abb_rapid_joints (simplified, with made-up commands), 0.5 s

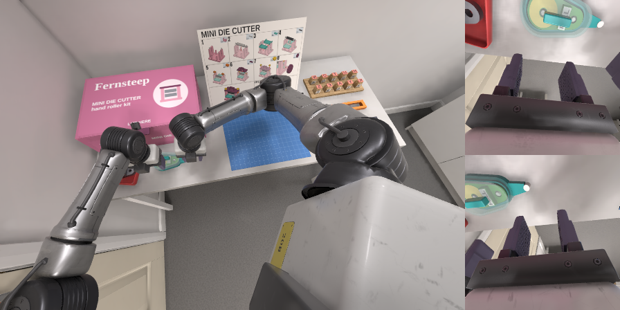R joints 40 47 -55 124 56 -96 120, 414 -206 94, 10 7 -99, -84 -53 -12, 42. L joints 75 -1 -90 74 75 -86 18, 513 -115 115, 2 -1 -100, -85 -53 -2, 55. Torso joints 431. Base. Camera 184 -52 675, 16 -35 -92, -91 -42 0
T_ROB_R: MoveAbsJ [39.6,47.3,-54.9,124.3,56.5,-96.4,120.5], v10, fine, tool0;
T_ROB_R: g_MoveTo 41.7;
T_ROB_L: MoveAbsJ [75.4,-1.5,-90.0,74.1,74.7,-85.8,18.2], v10, fine, tool0;
T_ROB_L: g_MoveTo 54.7;
Set_torso [431.1];
Set_base [0.0,0.0,0.0];

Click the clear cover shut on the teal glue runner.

T_ROB_R: MoveAbsJ [40.3,47.5,-53.9,129.0,58.5,-99.8,124.2], v60, fine, tool0;
T_ROB_L: MoveAbsJ [76.4,2.3,-89.0,80.0,75.6,-87.7,19.9], v60, fine, tool0;
